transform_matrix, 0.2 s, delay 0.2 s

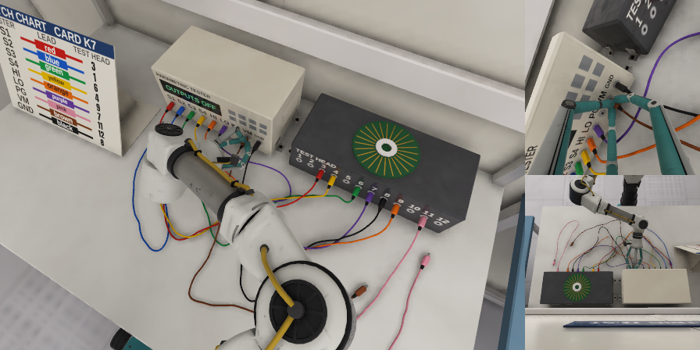R 747 -36 59, 81 -9 -58, -58 7 -81, 3, tips 0 -2 195, 10 3 199, -10 4 199. Base. Camera 386 -288 724, 40 21 -89, 47 -88 0
matrix: -0.117 -0.579 0.807 0.747 -0.993 0.069 -0.094 -0.036 -0.001 -0.812 -0.583 0.059; gripper: 0.003; thumb: 0.000 -0.002 0.195; index: 0.010 0.003 0.199; middle: -0.010 0.004 0.199
base: 0.000 0.000 0.000

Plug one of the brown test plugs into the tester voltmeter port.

matrix: -0.120 -0.575 0.809 0.757 -0.993 0.071 -0.097 -0.038 -0.001 -0.815 -0.579 0.058; gripper: 0.015; thumb: 0.000 0.004 0.194; index: -0.018 -0.007 0.187; middle: 0.015 -0.010 0.187
